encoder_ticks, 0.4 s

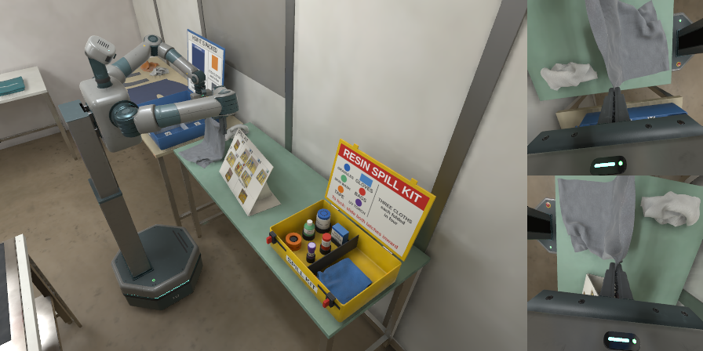R joints 96 27 -108 102 -87 71 -15, 593 -88 1049, 1 6 -100, 100 -1 1, 3. L joints 107 30 -125 104 -79 59 -24, 592 153 1048, -1 -5 -100, -100 1 0, 2. Torso joints 854. Base. Camera -166 -1659 2094, 43 65 -63, 82 -57 -4
3142,2353,819,3209,1054,2852,1873,3,3266,2390,630,3235,1146,2719,1777,2,854,0,0,2048

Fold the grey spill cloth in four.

3155,2360,824,3235,1059,2860,1891,6,3282,2397,633,3258,1149,2726,1791,0,854,0,0,2048
